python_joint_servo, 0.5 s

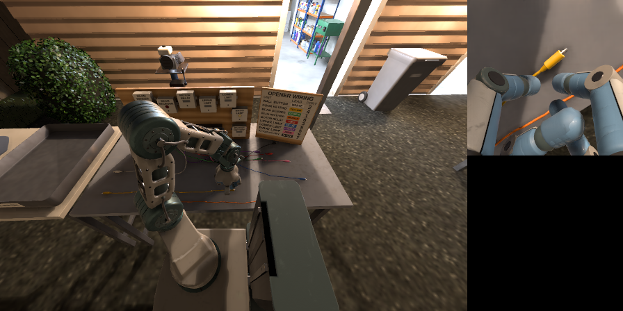R joints 48 91 8 133 -2 41 129, -25 -309 60, 6 1 -100, -6 100 0, 21, tips 0 -20 157, 24 0 158, 0 20 157, 24 0 99. Torso joints 576. Base. Head -90 48. Camera -60 84 727, 0 -67 -74, -100 0 0
arm.servo_j([0.845, 1.580, 0.148, 2.318, -0.042, 0.723, 2.252])
arm.gripper.move(0.021)
arm.move_thumb(0.000, -0.020, 0.157)
arm.move_index(0.024, 0.000, 0.158)
arm.move_middle(0.000, 0.020, 0.157)
arm.move_ring(0.024, 0.000, 0.099)
torso.move(0.576)
base.move(0.000, 0.000, 0.000)
head.move(-1.570, 0.838)

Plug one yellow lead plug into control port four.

arm.servo_j([0.844, 1.579, 0.160, 2.324, -0.043, 0.703, 2.254])
arm.gripper.move(0.015)
arm.move_thumb(0.000, -0.015, 0.157)
arm.move_index(0.031, 0.000, 0.157)
arm.move_middle(0.000, 0.016, 0.157)
arm.move_ring(0.023, 0.000, 0.099)
head.move(-1.569, 0.838)
